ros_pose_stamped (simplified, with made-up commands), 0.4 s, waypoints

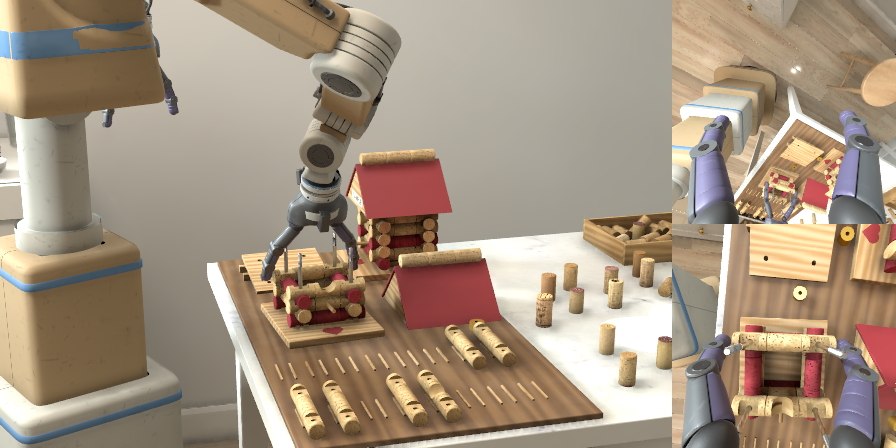R 350 -151 85, 12 36 -93, 95 -32 0, 125, tips 0 -72 146, 0 71 147. L 299 302 270, 0 0 -100, 98 17 0, 126, tips 0 75 146, 0 -74 147. Base. Camera -611 -1517 658, 57 77 -29, 80 -60 -1
right_pose: {position: {x: 0.3504, y: -0.1509, z: 0.0854}, orientation: {x: -0.797, y: -0.572, z: -0.156, w: 0.111}}
right_gripper: {position: 0.1255}
right_thumb: {thumb_x: 0.0000, thumb_y: -0.0716, thumb_z: 0.1464}
right_index: {index_x: 0.0000, index_y: 0.0705, index_z: 0.1471}
left_pose: {position: {x: 0.2988, y: 0.3015, z: 0.2701}, orientation: {x: 0.642, y: 0.766, z: 0.000, w: 0.001}}
left_gripper: {position: 0.1261}
left_thumb: {thumb_x: 0.0000, thumb_y: 0.0746, thumb_z: 0.1460}
left_index: {index_x: 0.0000, index_y: -0.0740, index_z: 0.1466}
base: {forward: 0.0000, left: 0.0000, turn_left: 0.000}

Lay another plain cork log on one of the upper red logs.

right_pose: {position: {x: 0.3399, y: -0.1895, z: 0.1260}, orientation: {x: -0.737, y: -0.649, z: -0.144, w: 0.125}}
right_gripper: {position: 0.1260}
right_thumb: {thumb_x: 0.0000, thumb_y: -0.0725, thumb_z: 0.1463}
right_index: {index_x: 0.0000, index_y: 0.0711, index_z: 0.1470}
left_pose: {position: {x: 0.2989, y: 0.3015, z: 0.2701}, orientation: {x: 0.642, y: 0.766, z: 0.000, w: 0.001}}
